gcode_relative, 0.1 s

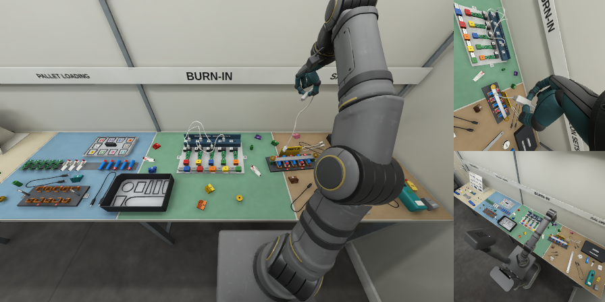R 468 -96 460, -17 -36 -92, 91 30 -29, 3, tips 15 27 91, 17 48 92, 5 38 53. Base. Head 0 48. Camera 18 159 699, 67 0 -74, 0 -100 0

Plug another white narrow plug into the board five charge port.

G91 G1 X1.4 Y24.4 Z-1.4 A-0.7 B0.9 C3.6 S0.0
